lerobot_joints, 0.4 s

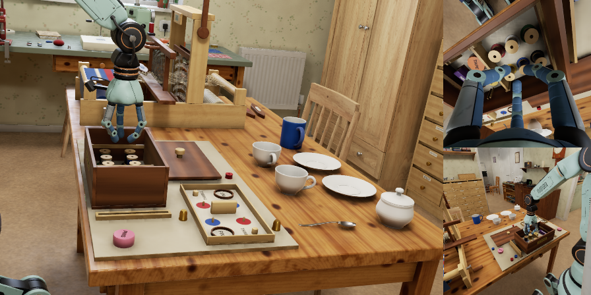R joints 3 -5 126 3 47 -28, 330 -10 118, 1 3 -100, 92 39 2, 26, tips 0 -21 146, 18 10 147, -18 11 147. Torso joints 114. Base. Camera -51 -1200 524, 47 83 -31, 88 -45 12
{"j1.pos": 2.9, "j2.pos": -5.4, "j3.pos": 125.9, "j4.pos": 3.0, "j5.pos": 47.0, "j6.pos": -27.8, "grip.pos": 18, "thumb_x.pos": 0.0, "thumb_y.pos": -21.1, "thumb_z.pos": 146.4, "index_x.pos": 18.2, "index_y.pos": 10.4, "index_z.pos": 146.6, "middle_x.pos": -18.2, "middle_y.pos": 10.5, "middle_z.pos": 146.7, "t1.pos": 113.9, "forward.pos": 0.0, "left.pos": 0.0, "turn_left.pos": 0.0}

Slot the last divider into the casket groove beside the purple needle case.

{"j1.pos": -14.0, "j2.pos": -4.3, "j3.pos": 119.6, "j4.pos": -3.8, "j5.pos": 52.4, "j6.pos": -5.0, "grip.pos": 19, "thumb_x.pos": 0.0, "thumb_y.pos": -21.2, "thumb_z.pos": 146.3, "index_x.pos": 18.2, "index_y.pos": 10.5, "index_z.pos": 146.6, "middle_x.pos": -18.3, "middle_y.pos": 10.7, "middle_z.pos": 146.7, "t1.pos": 113.8, "forward.pos": -0.1, "left.pos": 0.0, "turn_left.pos": 0.0}
